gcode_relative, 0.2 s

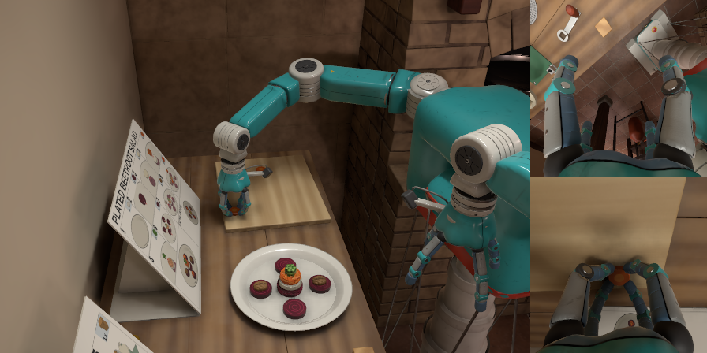R 545 -300 29, -1 0 -100, 78 62 0, 24, tips 0 -17 123, 19 0 123, 0 20 123, -19 0 123. L 298 274 277, 0 0 -100, 0 -100 0, 126, tips 0 73 123, 73 0 123, 0 -73 123, -73 0 123. Base. Camera 729 781 835, -20 -82 -54, -97 24 0

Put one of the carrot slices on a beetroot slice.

T1 G91 G1 X-0.1 Y0.3 Z10.2 A0.0 B0.0 C0.0 S9.2
